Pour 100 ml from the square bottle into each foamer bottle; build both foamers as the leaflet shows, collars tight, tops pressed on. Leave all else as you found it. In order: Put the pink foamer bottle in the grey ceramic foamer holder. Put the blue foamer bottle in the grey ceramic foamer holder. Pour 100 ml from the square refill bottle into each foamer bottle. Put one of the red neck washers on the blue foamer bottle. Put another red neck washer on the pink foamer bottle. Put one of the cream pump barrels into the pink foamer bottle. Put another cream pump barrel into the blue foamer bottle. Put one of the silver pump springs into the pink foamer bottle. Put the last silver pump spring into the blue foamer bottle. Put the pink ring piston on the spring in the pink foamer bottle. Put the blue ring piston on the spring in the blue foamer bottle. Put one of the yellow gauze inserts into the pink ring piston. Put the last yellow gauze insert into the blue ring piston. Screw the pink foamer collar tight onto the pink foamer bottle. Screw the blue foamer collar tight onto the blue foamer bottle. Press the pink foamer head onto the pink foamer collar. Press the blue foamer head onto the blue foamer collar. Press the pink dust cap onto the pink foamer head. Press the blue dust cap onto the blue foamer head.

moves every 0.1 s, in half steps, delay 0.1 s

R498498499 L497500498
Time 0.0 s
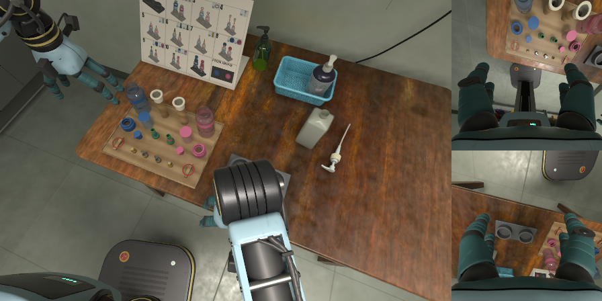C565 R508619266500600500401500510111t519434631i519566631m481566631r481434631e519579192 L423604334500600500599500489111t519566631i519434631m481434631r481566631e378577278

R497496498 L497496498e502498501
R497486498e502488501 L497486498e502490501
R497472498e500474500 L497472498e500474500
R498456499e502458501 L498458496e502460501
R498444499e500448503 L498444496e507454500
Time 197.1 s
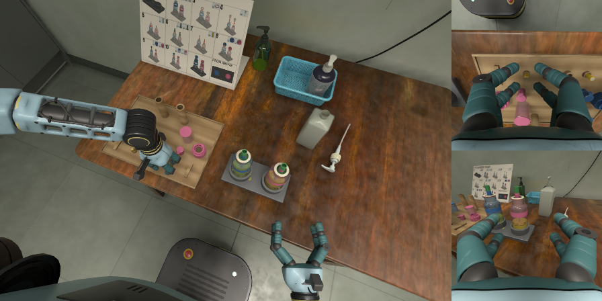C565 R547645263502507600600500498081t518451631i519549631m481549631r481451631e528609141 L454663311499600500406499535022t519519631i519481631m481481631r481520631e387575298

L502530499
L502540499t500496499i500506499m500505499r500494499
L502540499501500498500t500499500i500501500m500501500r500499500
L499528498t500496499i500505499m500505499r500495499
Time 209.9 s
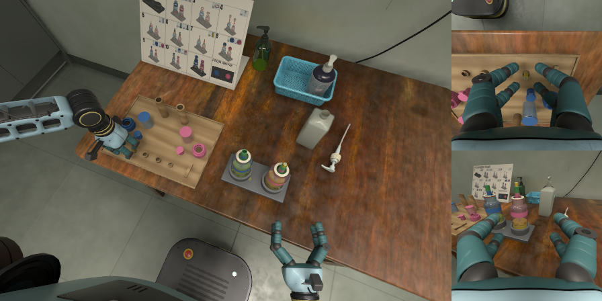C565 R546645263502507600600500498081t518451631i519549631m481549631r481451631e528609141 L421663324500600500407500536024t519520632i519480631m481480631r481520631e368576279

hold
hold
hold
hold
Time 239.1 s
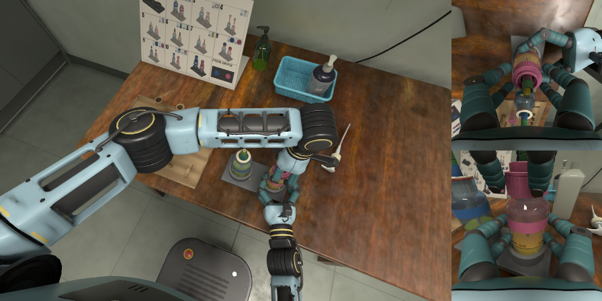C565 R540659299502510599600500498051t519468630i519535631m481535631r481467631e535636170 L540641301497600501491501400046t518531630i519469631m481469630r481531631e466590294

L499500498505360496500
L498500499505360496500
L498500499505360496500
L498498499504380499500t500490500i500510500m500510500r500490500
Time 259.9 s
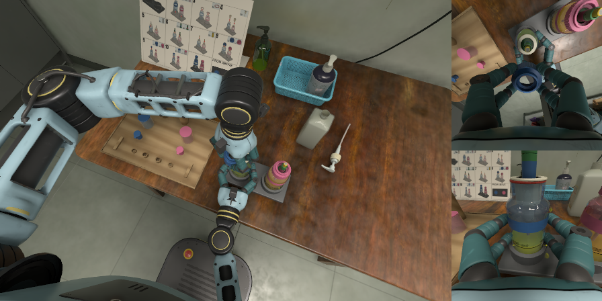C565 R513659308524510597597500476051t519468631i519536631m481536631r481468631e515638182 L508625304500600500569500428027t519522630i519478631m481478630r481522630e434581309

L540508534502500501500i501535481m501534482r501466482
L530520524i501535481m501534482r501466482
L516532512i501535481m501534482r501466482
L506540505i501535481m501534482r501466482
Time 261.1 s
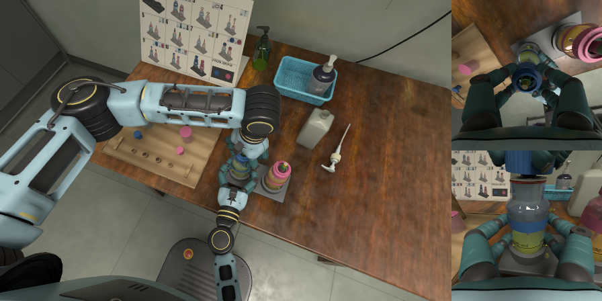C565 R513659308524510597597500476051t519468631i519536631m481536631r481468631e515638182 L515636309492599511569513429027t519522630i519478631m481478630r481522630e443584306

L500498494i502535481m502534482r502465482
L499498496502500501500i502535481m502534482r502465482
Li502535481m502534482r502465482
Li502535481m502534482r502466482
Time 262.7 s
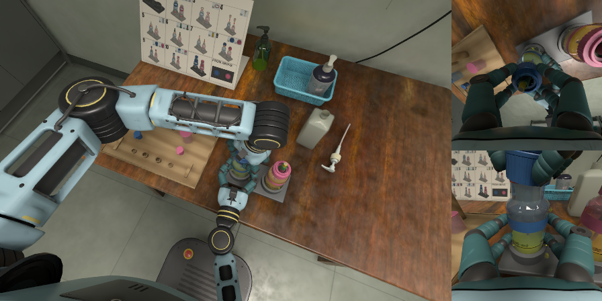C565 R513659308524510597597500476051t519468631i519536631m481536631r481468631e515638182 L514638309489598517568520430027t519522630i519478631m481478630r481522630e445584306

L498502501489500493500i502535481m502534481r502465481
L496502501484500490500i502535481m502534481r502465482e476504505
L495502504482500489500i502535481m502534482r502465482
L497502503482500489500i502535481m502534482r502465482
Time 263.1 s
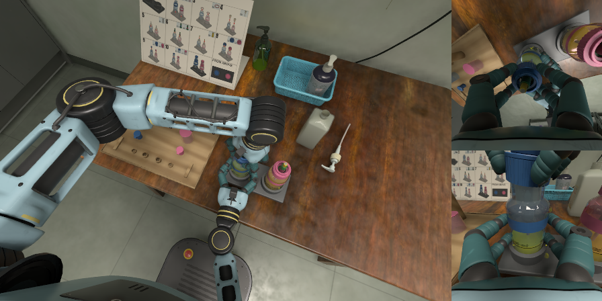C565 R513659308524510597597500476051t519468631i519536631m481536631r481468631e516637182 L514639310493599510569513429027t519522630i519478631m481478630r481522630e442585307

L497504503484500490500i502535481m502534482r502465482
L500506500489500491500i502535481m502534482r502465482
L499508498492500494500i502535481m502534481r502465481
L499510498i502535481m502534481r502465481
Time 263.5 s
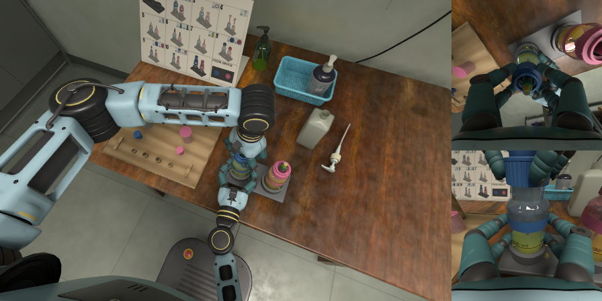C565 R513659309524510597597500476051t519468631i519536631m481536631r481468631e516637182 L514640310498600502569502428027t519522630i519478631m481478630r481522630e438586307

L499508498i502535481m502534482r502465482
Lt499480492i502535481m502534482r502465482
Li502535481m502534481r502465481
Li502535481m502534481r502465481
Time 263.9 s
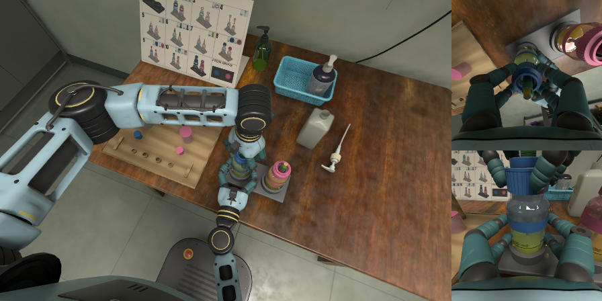C565 R513659309524510597597500476051t519468631i519536631m481536631r481468631e516637182 L514641310499600500569501428027t519522630i519478631m481478630r481522630e438587307

Li502535481m502534481r502465481
Li502535481m502534482r502465482
Li502535481m502534482r502465482
L499498498500518500500i502535481m502534481r502465481
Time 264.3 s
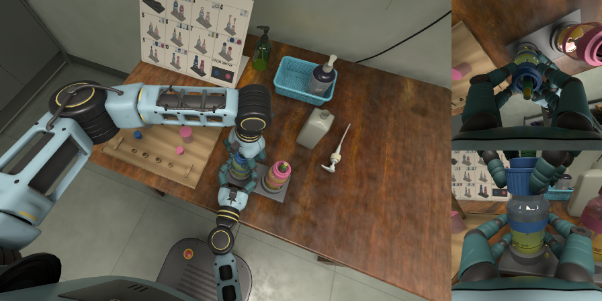C565 R513659308524510597597500476051t519468631i519536631m481536631r481468631e516637182 L514641310499600501569501428027t519522630i519478631m481478630r481522630e438587307

L499500498500560500500i502535481m502534481r502465481
L499502498500602500500i502535481m502534481r502465481
L499502498500630500500i502535481m502534482r502465482
L499502498498640501500i502535481m502534482r502465482
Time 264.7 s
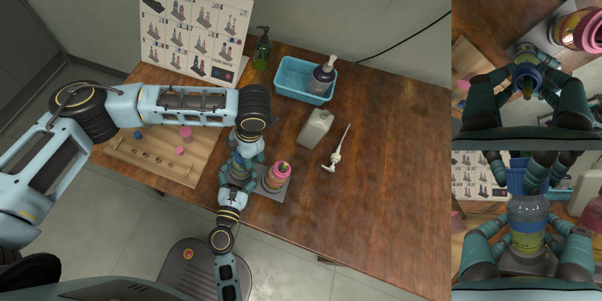C565 R513659308524510597597500476051t519468631i519536631m481536631r481468631e516637182 L514641310499600501538501408027t519522630i519478630m481478630r481522630e438587307

L499502498498642501500i502535481m502534482r502465482
L499502498498642501500i502535481m502534482r502465482
L499502498498642501500i502535481m502534482r502465482
L499502498499642502500i502535481m502534482r502465482
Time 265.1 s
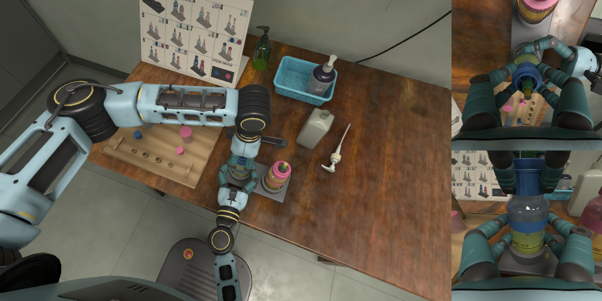C565 R513659309524510597597500476051t519468631i519535631m481536631r481468631e516637182 L514641310499600501457500410027t519522630i519478630m481478630r481522630e438586307

L499500498499642502500i502535481m502534482r502465482
L499502496499642502500i503535481m502534482r503465482
L499502496498642501500i503535481m503534481r503465481
L499502498498642501500i503535481m503534481r503465481
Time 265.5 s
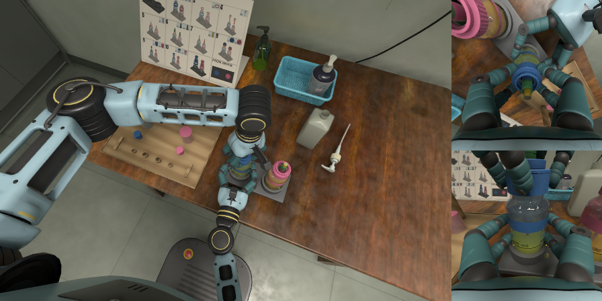C565 R513659308524510596597500476051t519468631i519535631m481536631r481468631e516637182 L514641310499600501404499472027t519522630i519478630m481478630r481522630e438585307

L499502498498642501500i503535482m503534482r503465482
L499502498499642502500i503535481m503534482r503465482
L499500498499642502500i503535481m503534482r503465482
L499500498501642502500i503535481m503534482r503465482
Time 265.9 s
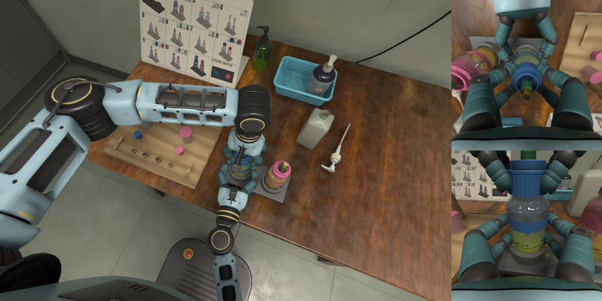C565 R513659308524510597597500476051t519468631i519535631m481536631r481468631e516637182 L514642310499600501415499552027t519522630i519479630m481479630r481522630e438584307

L499500498499640502500i503535481m503534482r503465481
L499502498499640502500i503535481m503534482r503465481
L499502498499642502500t499480493i503535481m503534482r503465481
L499500498500642500500i503535481m503534482r503465482
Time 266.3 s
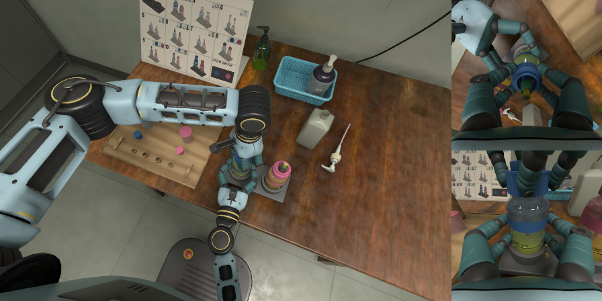C565 R513659308524510596597500476051t519468631i519536631m481536631r481468631e516637182 L514642310499600500481499598027t519522630i519478630m481479630r481522630e438584307

L499500498500642500500i503535481m503534482r503465481
L499502498500642500500t499479492i503535481m503534482r503465481
L499502498499642502500i503535481m503534482r503465481
L499500498501624502500t499487496i502522491m502522491r502477491
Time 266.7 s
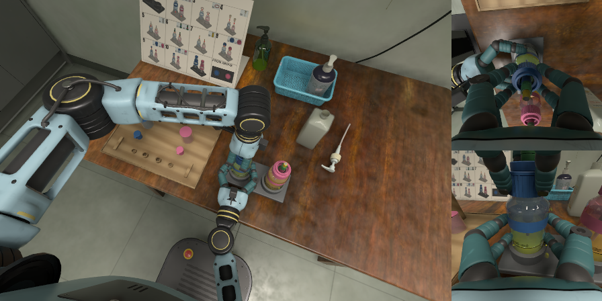C565 R513659308524510596597500476051t519468631i519536631m481536631r481468631e516637182 L514642310500600501561500579027t519522630i519479630m481479630r481522630e438583307

L499500498501582502500t500498500i500504499m500504499r500496499
Lt500502500i500498500m500498500r500502500
Lt500504500i500497500m500497500r500503500
Lt500506500i500493500m500494500r500506500
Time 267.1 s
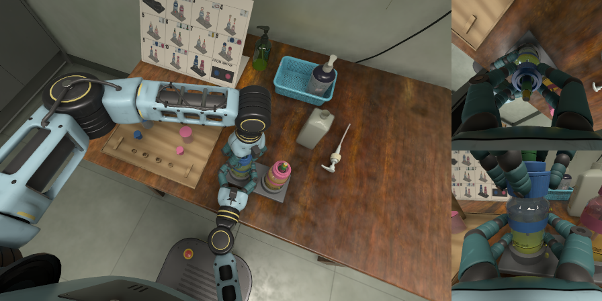C565 R513659308524510597597500476051t519468631i519536631m481536631r481468631e516637182 L514642310499600501590501544032t519524630i519476631m481476630r481525630e438583308

Lt500507500i500492500m500492500r500507500
hold
L499496498t500502501i500497501m500497501r500503501
L499494498500482500500
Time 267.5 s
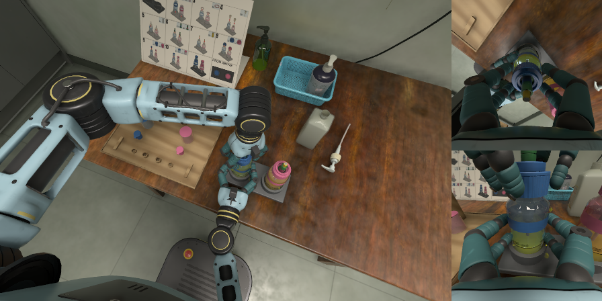C565 R513659308524510597597500476051t519468631i519536631m481536631r481468631e516637182 L514642310499600501590501544046t519531630i519469631m481469630r481531630e438583307

L499494498500440500500
L499496498502398499500
L501496498502370499500
L501498498501360498500
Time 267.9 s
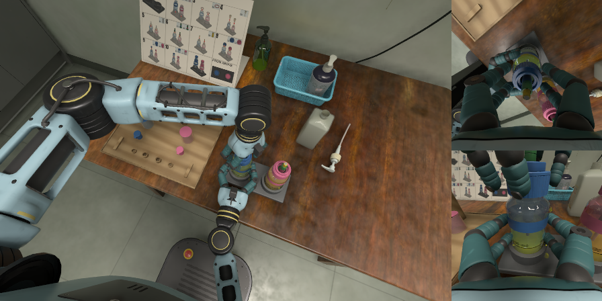C565 R513659308524510597597500476051t519468631i519536631m481536631r481468631e516637182 L514641310499600501568500574046t519531631i519468632m481469631r481532631e438584307

L501498498501358498500
L500500500502358499500
L499500498500358500500
L499500498502358499500
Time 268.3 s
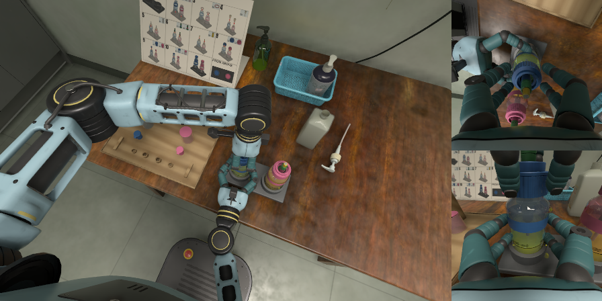C565 R513659308524510597597500476051t519468631i519536631m481536631r481468631e516637182 L514641310499600501491499600046t519531631i519469632m481469631r481532631e438587307

L499498498502358499500
L499500498502360499500
L499500498501360498500
L499500498501358498500
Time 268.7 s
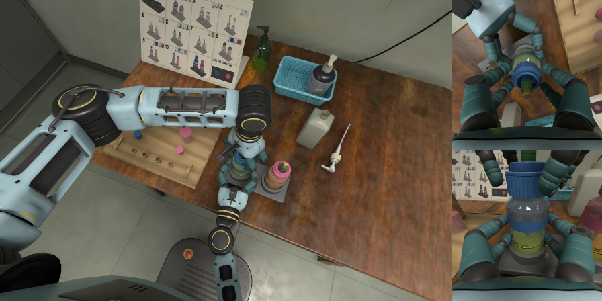C565 R513659308524510597597500476051t519468631i519536631m481536631r481468631e516637182 L514641310499600501420498560046t519531631i519469632m481469631r481532631e439590306

L499498498501358498500
L499498498502358499500
L499500498502360499500
L499500498502358499500
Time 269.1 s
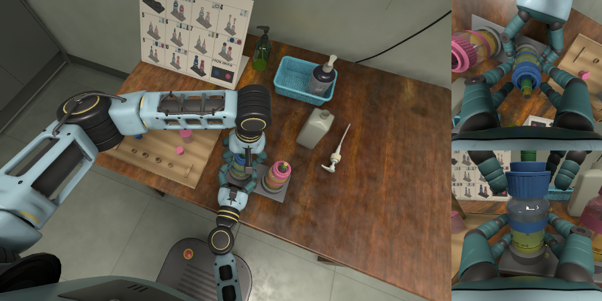C565 R513659308524510597597500476051t519468631i519536631m481536631r481468631e516637182 L514641310499600501402499480046t519531631i519469632m481469631r481532631e439594305

L499500498501358498500
L499500498501358498500
L499498498501360498500
L499500498502360499500
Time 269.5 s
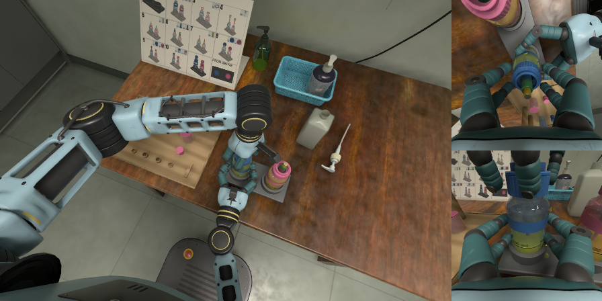C565 R513659308524510597597500476051t519468631i519536631m481536631r481468631e516637182 L514641310499600501449500414046t519531631i519469632m481469631r481532631e439598303

L499498498502360499500
L499500498502358499500
L499500498502358499500
L499500498502358499500
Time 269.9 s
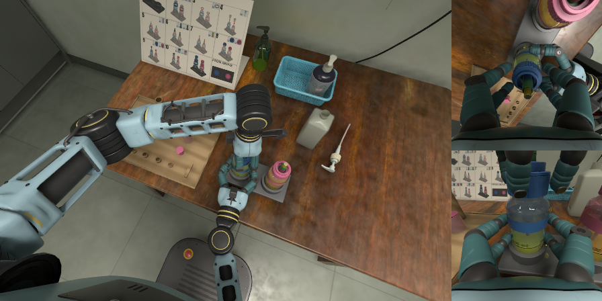C565 R513659308524510597597500476051t519468631i519536631m481536631r481468631e516637182 L514641310499600500530501405046t519531631i519469632m481469631r481532631e441603301

L501498498502358499500
L499500498502376499500t500490500i500510500m500510500r500490500
L501500496502420499500t500488500i500513500m500512500r500488500
L499500498502462499500t500491500i500509500m500508500r500491500
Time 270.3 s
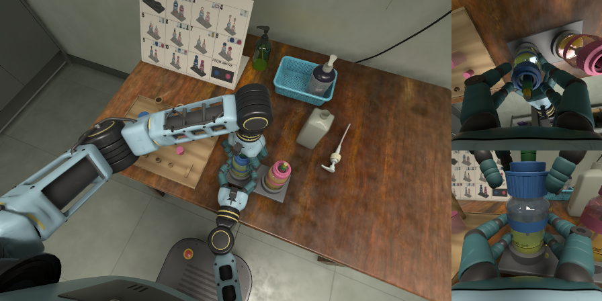C565 R513659308524510597597500476051t519468631i519536631m481536631r481468631e516637182 L514641310499600500589501454037t519526632i519473632m481473631r481527632e442608298

Lt500494498i500510497m500509497r500491497
L499500498t500485494i500524490m500524491r500477491
Lt500477489i500536481m500536482r500465482
L499500498t500476489i500537480m500536481r500464481
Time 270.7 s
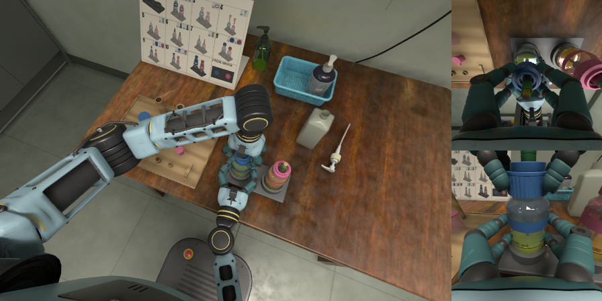C565 R513659308524510597597500476051t519468631i519536631m481536631r481468631e516637182 L514641310499600501593501463028t519522631i519477631m481478631r481523631e442608298

L499500498
L499502498
Lt499478490
L499504498
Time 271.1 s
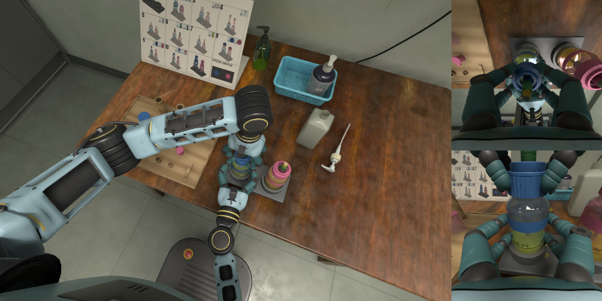C565 R513659308524510597597500476051t519468631i519536631m481536631r481468631e516637182 L514641310499600501593501463026t520520630i519478631m481479630r481522631e442608298

hold
L499502498
hold
L499502498500518500500
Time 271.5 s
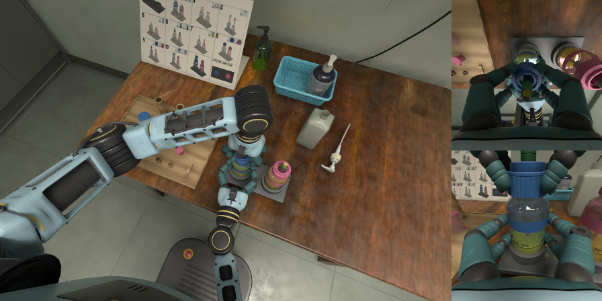C565 R513659308524510597597500476051t519468631i519536631m481536631r481468631e516637182 L514641310499600501593501462026t520520630i519478631m481479630r481522630e442608298

L499502498500560500500
L499502498498602501500
L499502498498628501500
L499502498498636501500
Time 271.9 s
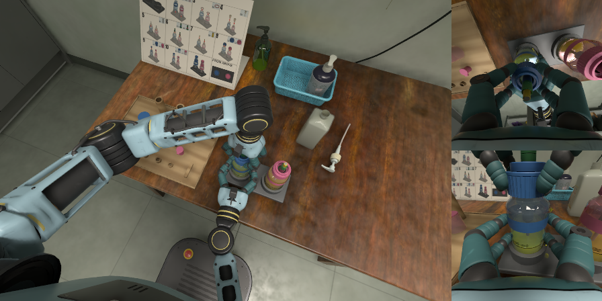C565 R513659308524510597597500476051t519468631i519536631m481536631r481468631e516637182 L514641310499600501573501432026t520520630i519478631m481479630r481522630e441606299

L499502498498640501500
L499502498498640501500
L499502498498640501500
L499500498498640501500
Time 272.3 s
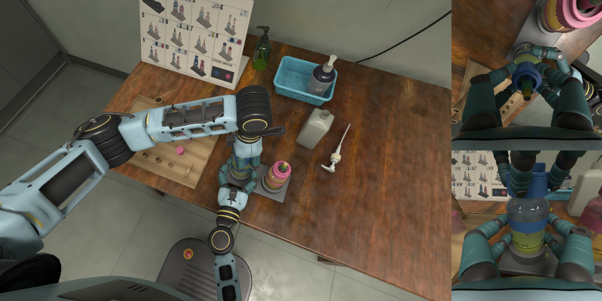C565 R513659308524510596597500476051t519468631i519536631m481536631r481468631e516637182 L514642310499600501500501400026t520520630i519478631m481479630r481522630e440602302

L499500498498640501500t498479491i501535481m501534482r501466482
L499502498498640501500
L499502498499638502500
L499500498499638502500
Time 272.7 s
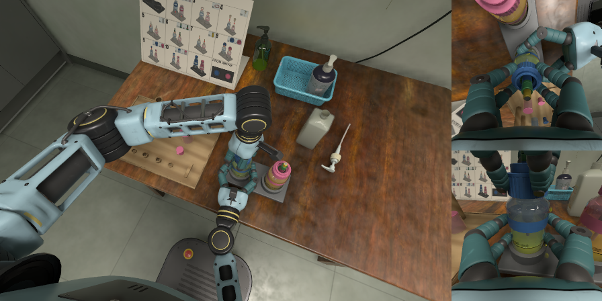C565 R513659308524510596597500476051t519468631i519536631m481536631r481468631e516637182 L514642310499600501426500432026t520521630i519478631m481479630r481522630e439598303

L499500498499638502500
L499502498498640501500
L499502498499640502500
L499500498499640502500i501535481m501535482r501465482
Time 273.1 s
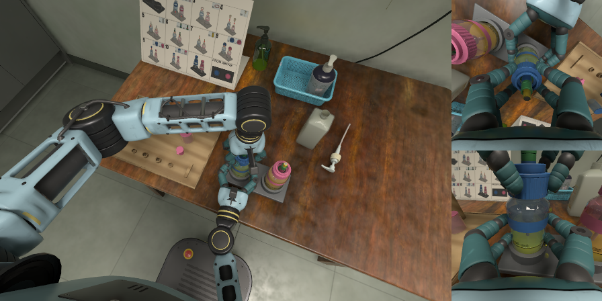C565 R513659308524510596597500476051t519468631i519536631m481536631r481468631e516637182 L514642310500600501400500508026t519521630i519478631m481479630r481522630e439595305

L499500498499638502500i501535481m501535482r501465482
L499500498499622502500i501535481m501534482r501465482
L499500498499580502500i501535481m501534482r501465482
Li501535481m501535482r501465482
